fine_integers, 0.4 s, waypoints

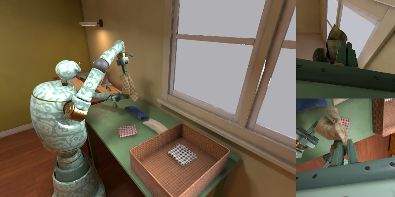R 507 -96 465, 0 -32 -95, 0 -95 32, 10. L 539 -39 233, 49 -85 17, 86 50 1, 2. Base. Camera -72 -1158 819, 54 72 -43, 80 -60 0
50682,-9644,46460,28172,-41,70,987,53912,-3908,23281,7342,12605,-8548,177,0,0,0

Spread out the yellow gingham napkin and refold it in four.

50612,-9624,46397,28173,-41,72,584,53837,-3663,23413,7487,12733,-8515,0,-2,52,1
